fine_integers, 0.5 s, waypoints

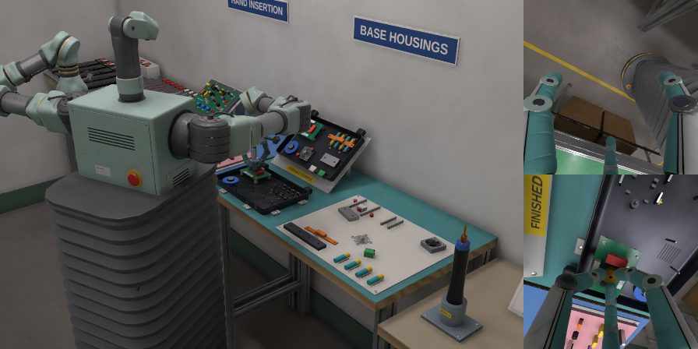R 559 -40 833, 1 0 -100, -84 55 -1, 16, tips 0 -16 147, 14 8 147, -14 8 147. L 219 422 1041, 0 0 -100, 56 -83 0, 142, tips 0 82 147, 71 -41 147, -71 -41 147. Base. Camera -1076 -988 1711, 78 44 -44, 48 -88 -2
55895,-4028,83254,-14896,27608,-95,1617,0,-1644,14675,1398,750,14657,-1369,819,14655,21890,42164,104082,30007,9230,25,14210,0,8200,14657,7109,-4105,14653,-7109,-4104,14653,0,0,0

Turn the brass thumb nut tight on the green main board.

55831,-4101,82713,3344,31167,-45,1728,0,-1543,14575,1460,1004,14744,-1499,673,14717,21947,42142,104076,30011,9232,14,14210,0,8202,14656,7110,-4105,14652,-7109,-4105,14653,4,11,3
